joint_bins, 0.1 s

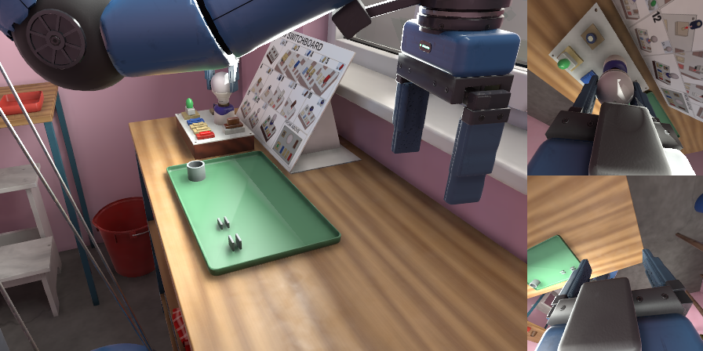R joints 9 26 89 0 -114 -9, 569 -295 279, 0 0 -100, 0 -100 0, 94. L joints 38 14 82 0 -96 17, 426 489 146, 0 0 -100, 82 -57 0, 59. Torso joints 831. Base. Camera 356 -625 457, 14 87 -46, 99 -17 -2

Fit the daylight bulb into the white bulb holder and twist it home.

128 128 128 128 128 128 255 128 129 126 128 127 126 147 128 128 128 128
